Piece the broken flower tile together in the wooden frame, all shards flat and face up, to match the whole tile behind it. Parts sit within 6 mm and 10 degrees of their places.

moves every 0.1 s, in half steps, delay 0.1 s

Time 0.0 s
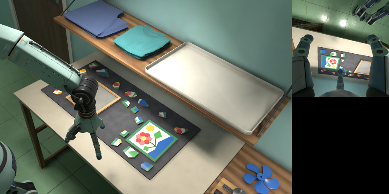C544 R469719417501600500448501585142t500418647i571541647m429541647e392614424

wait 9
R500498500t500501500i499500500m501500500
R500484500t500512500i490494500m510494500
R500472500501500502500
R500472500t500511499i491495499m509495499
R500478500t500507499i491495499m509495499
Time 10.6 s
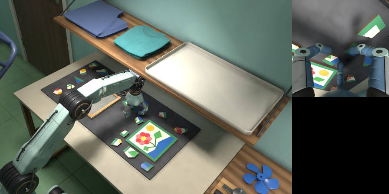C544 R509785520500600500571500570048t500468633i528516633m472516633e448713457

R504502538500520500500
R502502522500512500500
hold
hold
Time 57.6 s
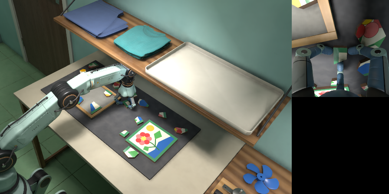C544 R499790539501600500599499512041t500472633i525514633m475514633e430728484

Rt500506500i495497500m505497500
Rt500501500i498499500m501500500
Rt500503498i496497497m504497497
Rt500506496i492495494m509495494
Rt500508495i490494493m510494493
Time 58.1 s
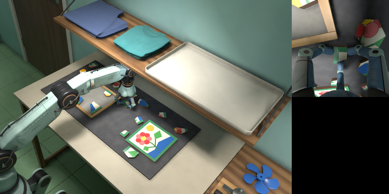C544 R499790539501600500599499512037t500474633i522513633m477513634e430728484

Rt500507497i493495496m508495496
R500498500t500507496m505496497
R500496500i495493497
R500492500
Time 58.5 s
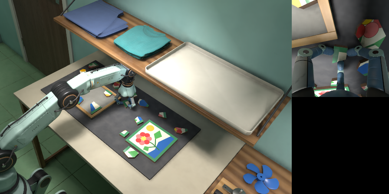C544 R499790539501600500599499512034t500474633i520514632m480513632e430728484

R500486500
R500482500
R500478500
R498476501i496492496
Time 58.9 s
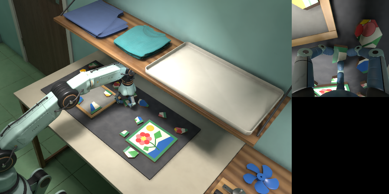C544 R499788539501600500599499512034t500474633i521514632m480513632e431728484

R496476501
R493480504500504500500
R488492508501510502500i496492496m503496498
R477498515500518500500
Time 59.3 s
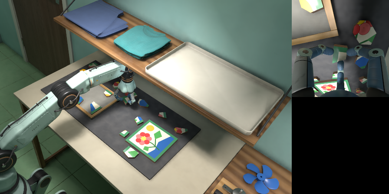C544 R498783539501600501599499511034t500473633i521514632m480513632e430728484

R465500522500528500500
R452498530500536500500
R444500536500542500500t500508495i495491496
R435500541500548500500t500509495i494490495m504495498
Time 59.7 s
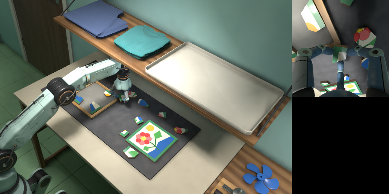C544 R491783544501600501600499491034t500473633i521513632m480512632e426723485

R431500542500550500500t500510494m505494497
R429500544500552500500t500511494i493489494
R429500544500552500500t500510494
R427498545500554500500
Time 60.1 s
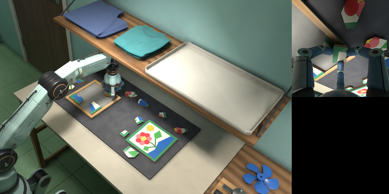C544 R476783553501600500589499455034t500473633i521513632m480512632e418717488

R429498543500554500500
R433500541501552502500
R433500543502550501500
R440500539502544499500
